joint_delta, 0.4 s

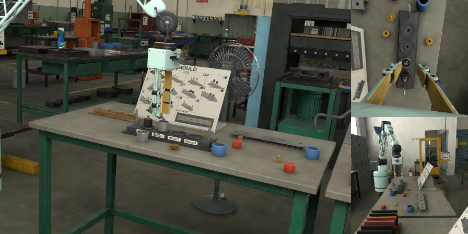R joints 61 34 103 0 43 -147, 404 -661 124, 1 -1 -100, -100 7 -1, 58. Torso joints 83. Base. Camera -1049 -1403 481, 88 41 -23, 44 -90 8

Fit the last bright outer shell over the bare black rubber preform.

R522481544498481789508
